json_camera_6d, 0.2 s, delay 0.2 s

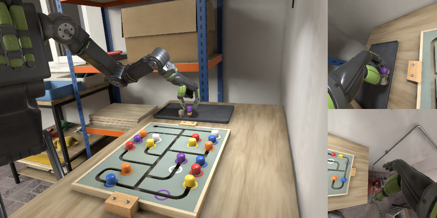R -232 -80 362, 8 95 31, 63 19 -75, 96, tips 15 -12 123, 21 106 124, 4 106 125, -13 107 122, -28 104 102. L 99 -8 889, 7 95 31, -96 15 -23, 14, tips 15 -32 124, 24 -62 125, 6 -61 124, -9 -40 61, -21 -39 55. Base. Camera 329, -8 -95 -31
{"right": {"position": [-0.232, -0.080, 0.362], "rotation": [0.774, -0.251, 0.581, 0.628, 0.193, -0.754], "gripper": 0.096, "thumb": [0.015, -0.012, 0.123], "index": [0.021, 0.106, 0.124], "middle": [0.004, 0.106, 0.125], "ring": [-0.013, 0.107, 0.122], "little": [-0.028, 0.104, 0.102]}, "left": {"position": [0.099, -0.008, 0.889], "rotation": [0.265, 0.282, -0.922, -0.961, 0.149, -0.231], "gripper": 0.014, "thumb": [0.015, -0.032, 0.124], "index": [0.024, -0.062, 0.125], "middle": [0.006, -0.061, 0.124], "ring": [-0.009, -0.040, 0.061], "little": [-0.021, -0.039, 0.055]}, "base": [0.000, 0.000, 0.000]}

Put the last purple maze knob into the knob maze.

{"right": {"position": [-0.233, -0.080, 0.362], "rotation": [0.774, -0.251, 0.581, 0.628, 0.193, -0.754], "gripper": 0.096, "thumb": [0.015, -0.012, 0.123], "index": [0.021, 0.106, 0.124], "middle": [0.004, 0.106, 0.125], "ring": [-0.013, 0.107, 0.122], "little": [-0.028, 0.104, 0.102]}, "left": {"position": [0.049, -0.024, 0.855], "rotation": [0.020, 0.311, -0.950, -0.997, 0.078, 0.004], "gripper": 0.000, "thumb": [0.016, -0.042, 0.121], "index": [0.023, -0.056, 0.123], "middle": [0.006, -0.057, 0.123], "ring": [-0.010, -0.041, 0.057], "little": [-0.021, -0.041, 0.052]}, "base": [0.000, 0.000, 0.000]}
